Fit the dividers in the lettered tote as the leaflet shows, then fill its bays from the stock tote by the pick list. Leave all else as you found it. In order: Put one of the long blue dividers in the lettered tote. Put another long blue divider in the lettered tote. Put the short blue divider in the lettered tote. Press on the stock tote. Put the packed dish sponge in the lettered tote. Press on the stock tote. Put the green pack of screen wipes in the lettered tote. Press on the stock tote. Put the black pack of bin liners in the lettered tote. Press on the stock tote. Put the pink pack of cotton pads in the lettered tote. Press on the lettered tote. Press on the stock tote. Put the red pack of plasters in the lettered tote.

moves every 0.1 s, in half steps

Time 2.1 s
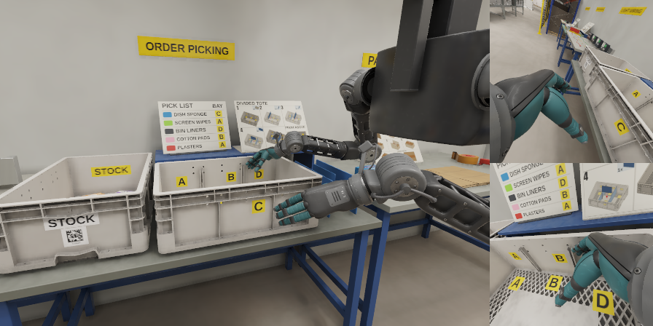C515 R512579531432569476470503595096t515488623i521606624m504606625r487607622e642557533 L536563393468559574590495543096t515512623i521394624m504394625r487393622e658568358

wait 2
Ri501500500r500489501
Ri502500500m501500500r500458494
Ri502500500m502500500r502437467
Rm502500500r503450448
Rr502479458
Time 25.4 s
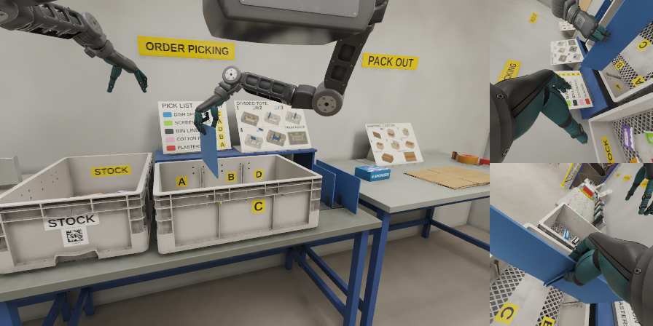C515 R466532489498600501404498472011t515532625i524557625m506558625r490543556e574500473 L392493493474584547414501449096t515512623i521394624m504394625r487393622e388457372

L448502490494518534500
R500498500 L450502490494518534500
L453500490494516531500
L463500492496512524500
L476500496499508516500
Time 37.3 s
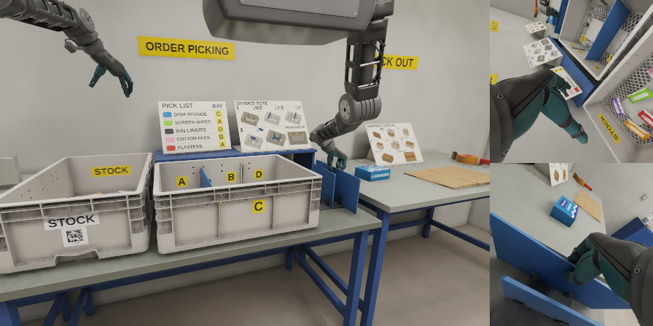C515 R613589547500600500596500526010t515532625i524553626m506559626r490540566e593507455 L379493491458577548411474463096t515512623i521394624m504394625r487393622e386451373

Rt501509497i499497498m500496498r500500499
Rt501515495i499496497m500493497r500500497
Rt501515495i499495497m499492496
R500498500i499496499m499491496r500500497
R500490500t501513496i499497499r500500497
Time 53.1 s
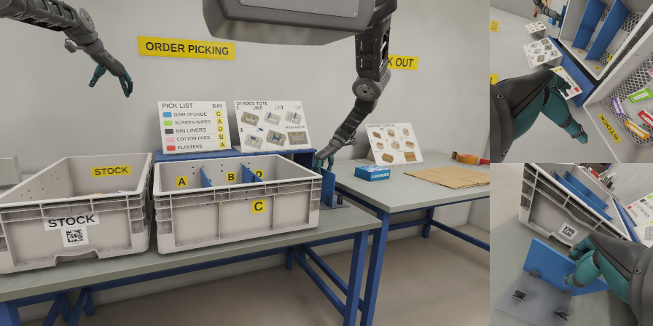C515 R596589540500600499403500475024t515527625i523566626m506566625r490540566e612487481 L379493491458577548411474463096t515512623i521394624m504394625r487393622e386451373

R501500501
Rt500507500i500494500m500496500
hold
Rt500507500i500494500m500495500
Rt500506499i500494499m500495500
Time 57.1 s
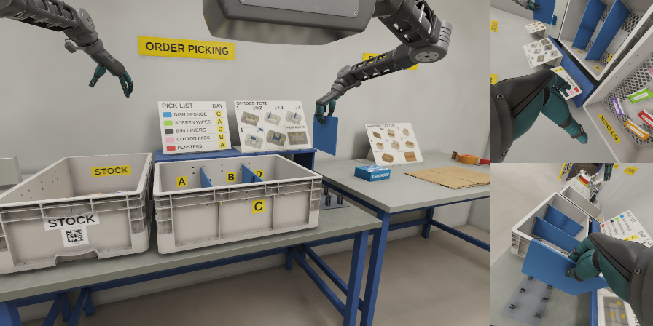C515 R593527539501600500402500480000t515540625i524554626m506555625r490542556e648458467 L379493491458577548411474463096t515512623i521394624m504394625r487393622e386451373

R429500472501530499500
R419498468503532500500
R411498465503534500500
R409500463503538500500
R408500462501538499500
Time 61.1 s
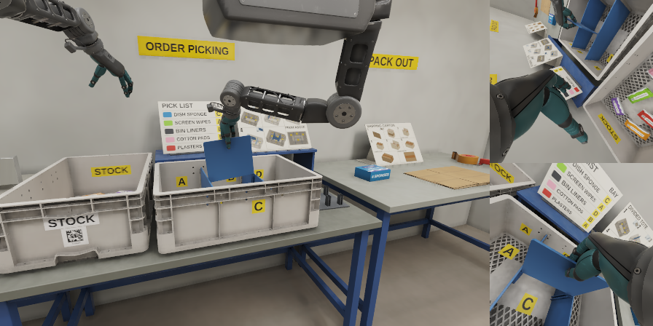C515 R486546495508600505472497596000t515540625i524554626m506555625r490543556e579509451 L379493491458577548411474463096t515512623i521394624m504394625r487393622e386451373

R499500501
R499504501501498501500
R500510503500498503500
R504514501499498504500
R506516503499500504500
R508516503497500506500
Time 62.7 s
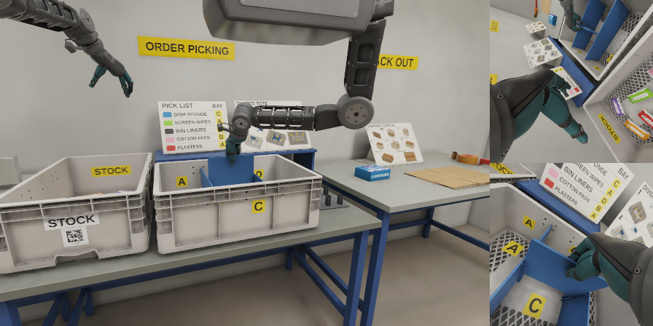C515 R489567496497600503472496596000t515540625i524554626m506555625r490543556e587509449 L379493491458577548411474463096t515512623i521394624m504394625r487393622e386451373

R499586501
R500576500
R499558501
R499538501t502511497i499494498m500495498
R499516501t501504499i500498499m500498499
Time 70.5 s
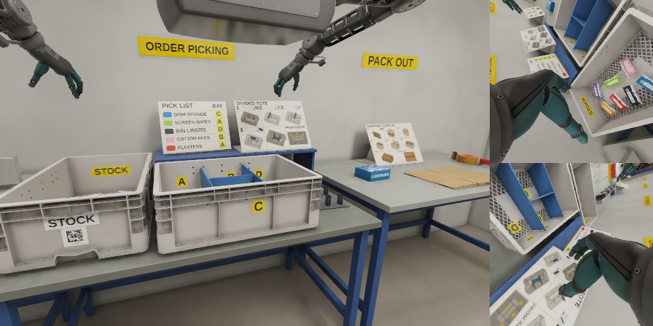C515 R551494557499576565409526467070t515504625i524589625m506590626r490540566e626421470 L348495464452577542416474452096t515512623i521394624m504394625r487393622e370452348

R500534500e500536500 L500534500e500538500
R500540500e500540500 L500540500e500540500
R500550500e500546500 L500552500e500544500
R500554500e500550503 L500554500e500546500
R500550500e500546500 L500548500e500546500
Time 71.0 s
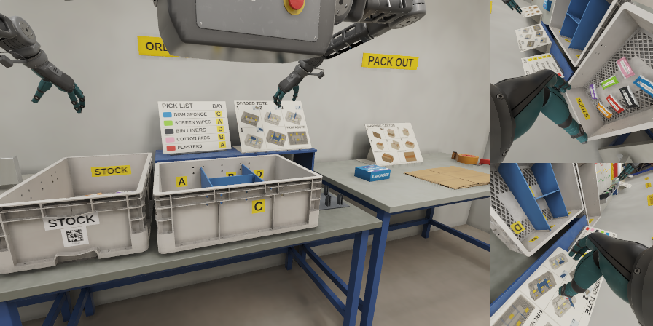C515 R551505557499576564409526467070t515504625i524589625m506590626r490540566e626432471 L348506464452577542416474452096t515512623i521394624m504394625r487393622e370462348

R500546500e500546500 L500544500e500546500
R500544500e500546500 L500546500e500546500
R500544500e500546500 L500546500e500546500
R500544500e500544500 L500544500e500546500
R500546500e500544500 L500544500e500546500
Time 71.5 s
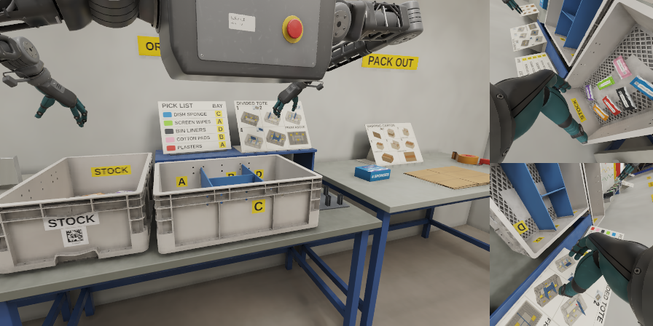C515 R551518557499576564409526467070t515504625i524589625m506590626r490540566e626444471 L348519464452577542416474452096t515512623i521394624m504394625r487393622e370475348

R500546500e500546500 L500546500e500546500
R500546500e500546500 L500546500e500546500
R500544500e500546500 L500546500e500546500
R500544500e500546500 L500544500e500546500
R500544500e500546500 L500544500e500546500
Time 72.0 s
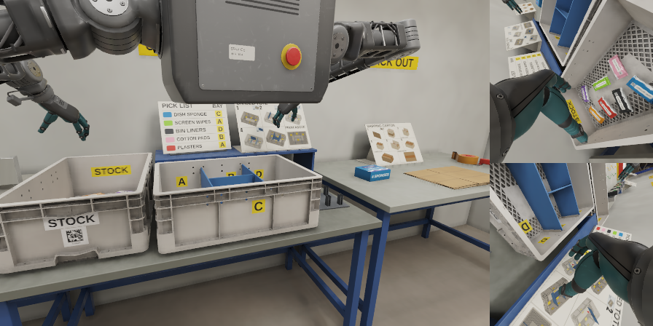C515 R551530557499576565409526467070t515504625i524589625m506590626r490540566e626456471 L348531464452577543416474452096t515512623i521394624m504394625r487393622e370487348

R500548500e500546500 L500546500e500546500
R500546500e500544500 L500546500e500546500
R500544500e500544500 L500544500e500544500
R500542500e501544499 L500542500e500544500
R500544500e500544500 L500544500e500544500
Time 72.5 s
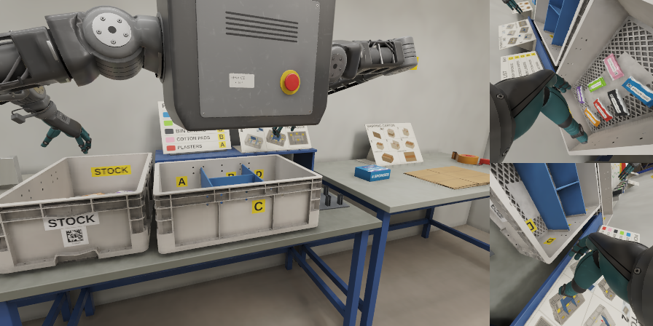C515 R551541557499576565409526467070t515504625i524589625m506590626r490540566e626468471 L348542464452577542416474452096t515512623i521394624m504394625r487393622e370499348

R500544500e500544500 L500544500e500544500
R500542500e500542500 L500542500e500544500
R500536500e501540499 L500536500e500542500
R500528500e500534497 L500528500e499536501
R500518500e500522497 L500518500e499524501
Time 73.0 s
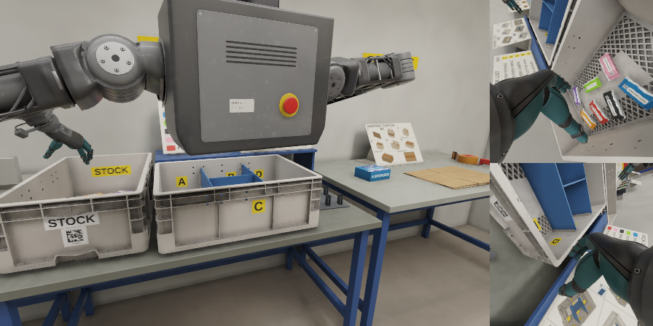C515 R551551557499576564409526467070t515504625i524589625m506590626r490540566e626479470 L348553464452577543416474452096t515512623i521394624m504394625r487393622e370510348

hold
hold
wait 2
L500502500
hold
Le508528503
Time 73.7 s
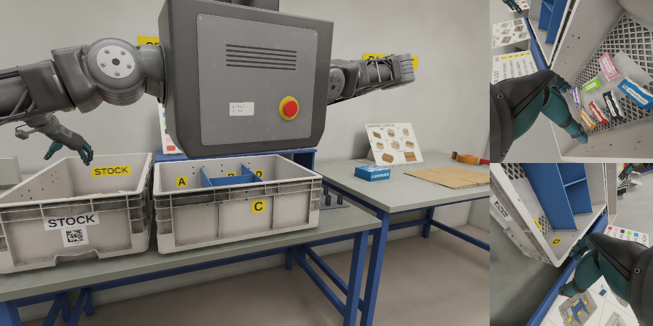C515 R551552557499576564409526467070t515504625i524589625m506590626r490540566e626480470 L348553464452577543416474452096t515512623i521394624m504394625r487393622e370511348

Le517560508
Le523576514
Le525576520
Le528574525
Le530572530
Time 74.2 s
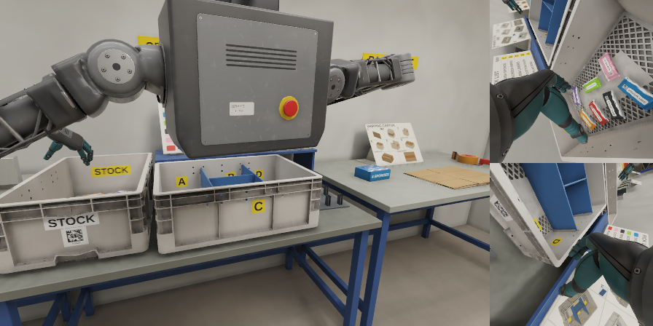C515 R551552557499576565409526467070t515504625i524589625m506590626r490540566e626480470 L348553464452577543416475452096t515512623i521394624m504394625r487393622e376529352

L500500500e533570535
Le535566538
Le537562542
Le531550540
hold
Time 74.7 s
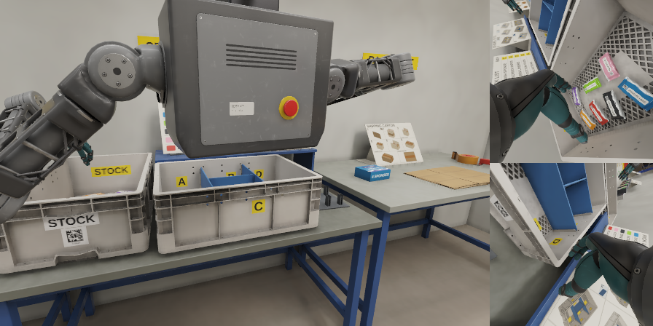C515 R551552557499576565409526467070t515504625i524589625m506590626r490540566e626480470 L349553464452577543416475452096t515512623i521394624m504394625r487393622e385545362

hold
hold
L490500487t500491501i500509501m500509500r500510500
L482506473t500489501i500512501m500512500r500512500
L474534460t500493501i500506500m500511500r500510500
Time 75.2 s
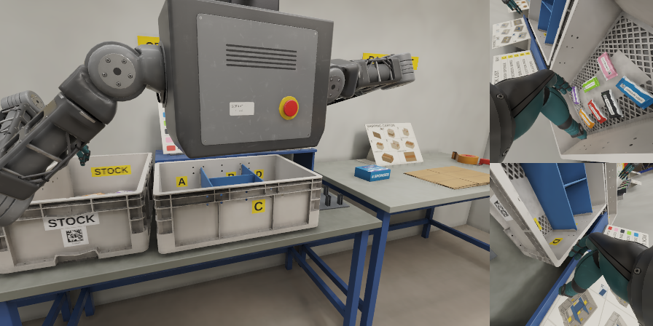C515 R551552557499576565409526467070t515504625i524589625m506590626r490540566e626480470 L347553462452577543416474452087t515504624i521403626m504402625r488402622e385546361

L473562456499502501500t500495500i500504500m500505500e528518472
L479572465489508503500t500492501i500504501e514508483
L487562482480516506500t500498500i500502500r500501500
L492542494475522506500
L494528497472526506500
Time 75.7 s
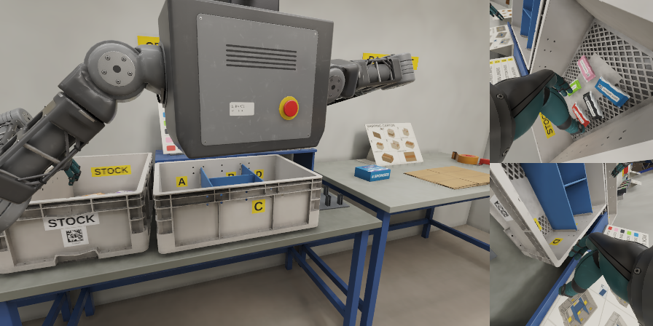C515 R551552557499576565409526467070t515504625i524589625m506590626r490540566e626480470 L342569455454580538413467464077t515499625i521407625m504406625r488406622e386545358

L497518500470526504500
L499516501470526504500
R500500500 L499514501470526504500
L499514499470528504500
L497514500472528503500
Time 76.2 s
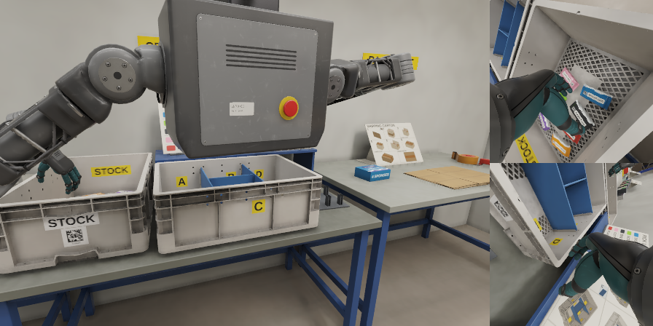C515 R551552557499576564409526467070t515504625i524589625m506590626r490540566e626480470 L342573454458587526410457497078t515500625i521407625m504406625r488406622e377537366

L499514501472528503500
L500512503473528501500e477474540
L500512503473528501500e475464537
L497512500472528500500e475460537
L497514500473528499500e479466541
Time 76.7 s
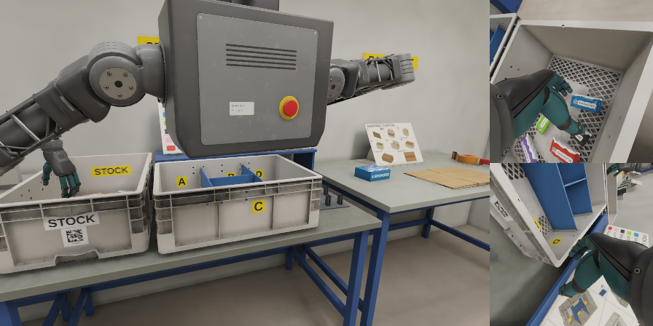C515 R551552557499576564409526467070t515504625i524589625m506590626r490540566e626480470 L341577454462591514414459531078t515500625i521407625m504406625r488406622e370529376

L499514501473528499500e486474542
L501514501473528499500e489476545
L500514503475528497500e490476547
L499514501475528494500e493478547
L499516501475530494500e496480550
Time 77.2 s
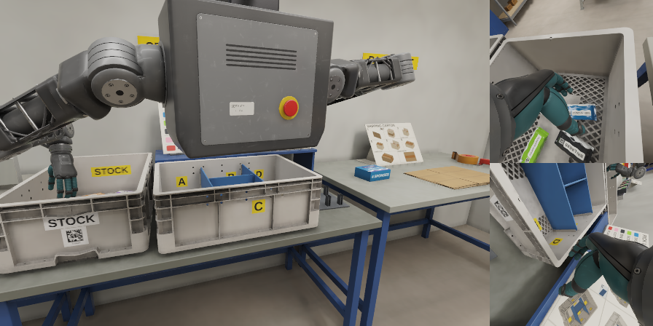C515 R551552557499576564409526467070t515504625i524589625m506590626r490540566e626480470 L341581454466594501425472560078t515500625i521407625m504406625r488406622e367522388

L500516503475530494500e500482548
L500518503475530494500e502482549
L500522503475528494500e504484549
L500532503475528494500e510490549
L501548501476528493500e516496552
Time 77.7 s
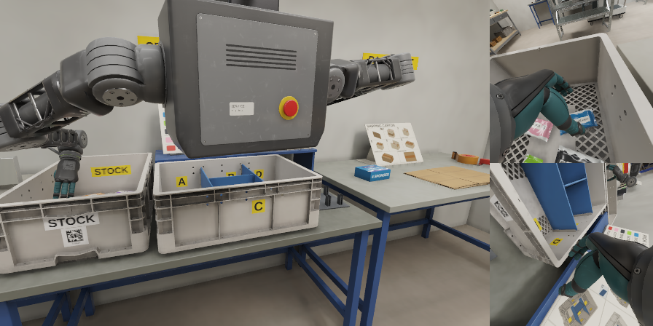C515 R551552557499576564409526467070t515504625i524589625m506590626r490540566e626480470 L341587454469594488444493582078t515500625i521407625m504406625r488406622e368518401

L500572500484518496500e521510549
L500588500e526524540
L501576499
L501550499
L500524500
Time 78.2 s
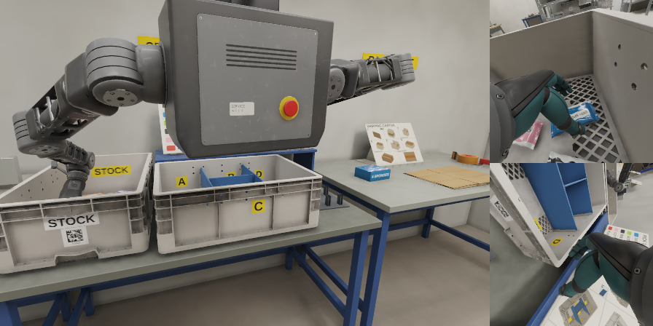C515 R551552557499576564409526467070t515504625i524589625m506590626r490540566e626480470 L341604454470594483450500587078t515500625i521407625m504406625r488406622e374523411

hold
hold
hold
L501508501
L504518504
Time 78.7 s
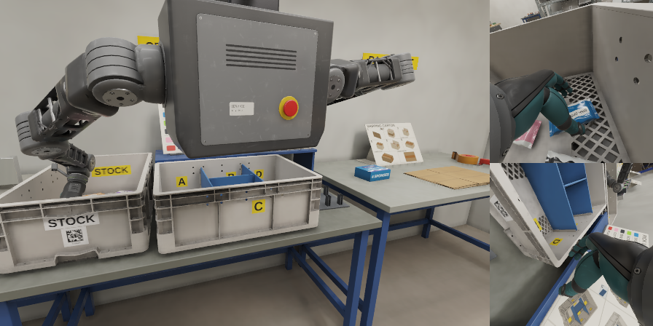C515 R551552557499576564409526467070t515504625i524589625m506590626r490540566e626480470 L341606454470594484450499587078t515500625i521407625m504406625r488406622e375524412

L506532503499500499500
L506542503
L503538503
L501524501
L499512499
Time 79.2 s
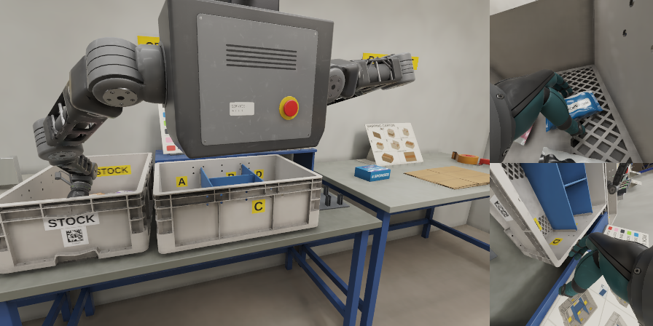C515 R551552557499576565409526467070t515504625i524589625m506590626r490540566e626480470 L342614455471594483450500587078t515500625i521407625m504406625r488406621e380528417

hold
hold
Lt500495500i500506500m500506500r500507500
Lt500489500i500512500m500512500r500513500
L499502499501502501500t500489500i500512500m500512500
L499502501t500489500i500512500m500512500r499513501
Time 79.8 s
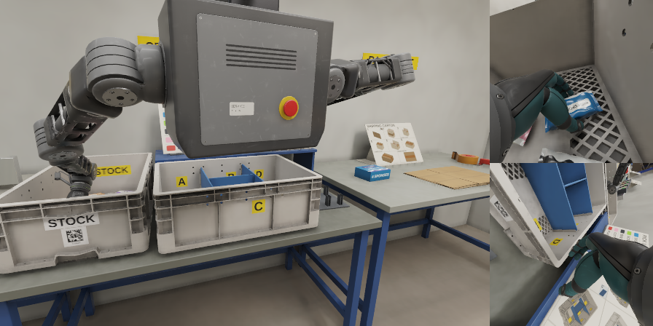C515 R551552557499576564409526467070t515504625i524589625m506590626r490540566e626480470 L342615454471594483451501587059t515491625i521417625m504417625r488414621e380528417

Lt500490500i500505500m500505500r499512501
Lt500492500i500505500m500505500r499505500
Lt500497500i500504500m500505500r500505500
Lt500497500r500505500
Li500501500m500501500r500509500
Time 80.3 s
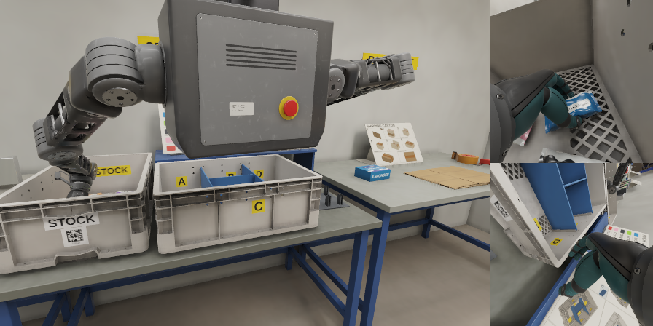C515 R551552557499576564409526467070t515504625i524589625m506590626r490540566e626480470 L342614454471594483451501587045t515484625i521425626m504425626r488421621e380528417

Lt500491498i500504499m500502499
Lt501485498i500507499m500504499r499507500
Lt501484497i500509499m500505499r499505500
L500502500t500486498i500508499m500505499r499506500
L501492501t500490498m500505499r500507500
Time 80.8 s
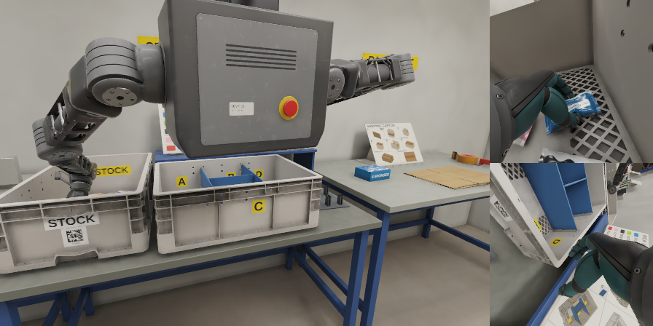C515 R551552557499576564409526467070t515504625i524589625m506590626r490540566e626480470 L342614454471594483451501587033t516476624i521429625m504427625r487427622e380528417

L501478501t499494499i500504499
L499456501t499497500i500502500m500503500r500505500
L497440500t499498500m500502500
L497444500
L500462500t499496499r500504499
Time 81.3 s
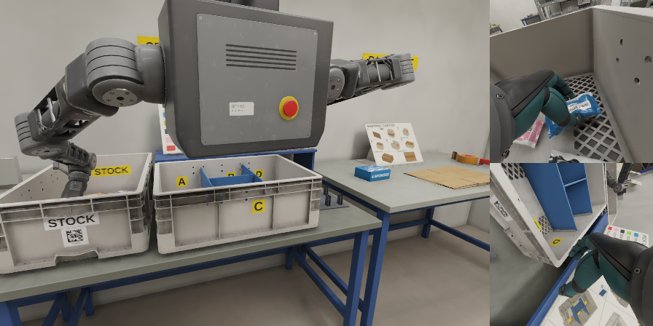C515 R551552557498576564409526467070t515504625i524589625m506590626r490540566e626480470 L342605455470594484451500587035t516479625i521429625m504429625r487432622e374523411

L503482500t499496499
Li500502500
L500500500
Lt500495500
Lm500501500
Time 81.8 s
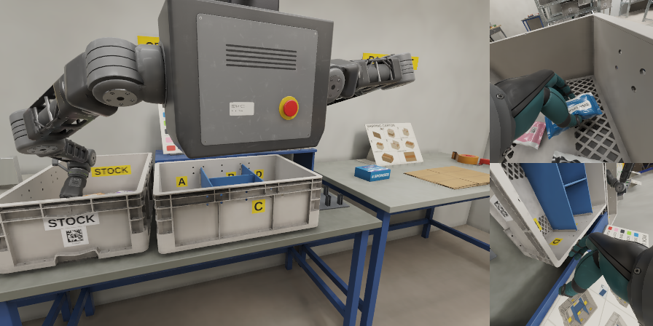C515 R551552557499576564409526467070t515504625i524589625m506590626r490540566e626480470 L342601455470594483451500587038t516482625i521429626m504429625r487433622e373523410

hold
hold
hold
Lt499495499
hold
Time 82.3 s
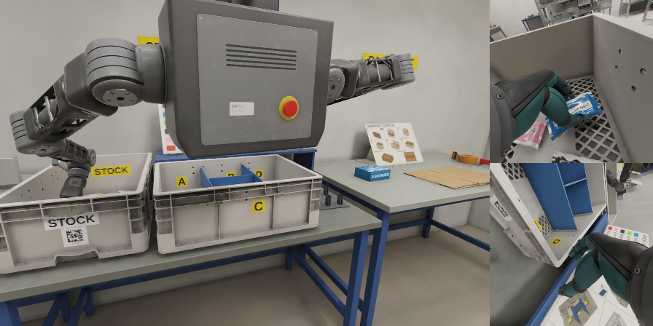C515 R551552557499576564409526467070t515504625i524589625m506590626r490540566e626480470 L342601455470594483451500587038t516482625i521429626m504429626r487433622e373523410

hold
hold
hold
hold
hold
hold
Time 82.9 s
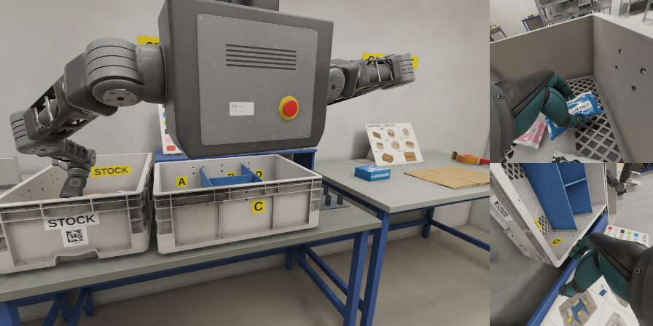C515 R551552557499576564409526467070t515504625i524589625m506590626r490540566e626480470 L342601455470594483451500587038t516482625i521429626m504429625r487433622e373523410

hold
hold
L500484500504500501500
L501466499510502504500
L500436497518506510500
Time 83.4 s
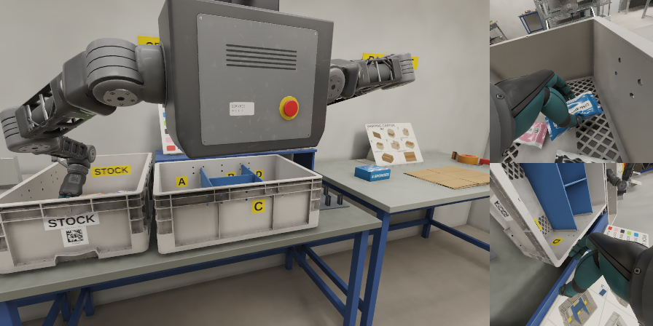C515 R551552557498576564409526467070t515504625i524589625m506590626r490540566e626480470 L342596455468594488452495588038t516482625i521429626m504429625r487433622e371521406

L501412496527508513500e456444419
L507394501533508515500e462440414
L514392508534508517500e473450425
L524396521533508515500e483460443
L535404532533510515500e489464463
